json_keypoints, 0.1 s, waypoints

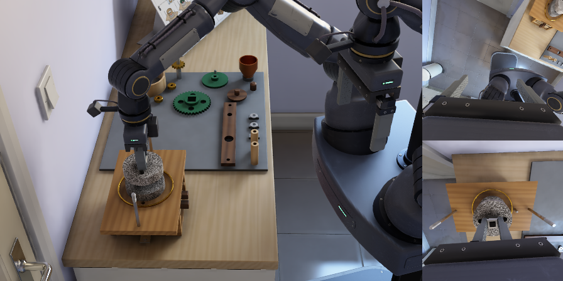R 589 -140 177, 0 0 -100, -23 -97 0, 24. L 268 220 493, 0 0 -100, 0 -100 0, 110. Base. Camera 653 864 1070, -17 -74 -65, -97 25 -4
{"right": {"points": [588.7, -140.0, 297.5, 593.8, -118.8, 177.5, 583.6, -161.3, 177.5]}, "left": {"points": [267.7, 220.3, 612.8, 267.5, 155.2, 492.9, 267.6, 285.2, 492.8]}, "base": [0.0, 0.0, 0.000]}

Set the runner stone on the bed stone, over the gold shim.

{"right": {"points": [589.7, -139.5, 277.1, 592.3, -129.8, 157.1, 587.4, -149.2, 157.1]}, "left": {"points": [267.6, 219.9, 612.9, 267.5, 154.8, 493.0, 267.6, 284.8, 492.9]}, "base": [0.9, 0.1, 0.000]}
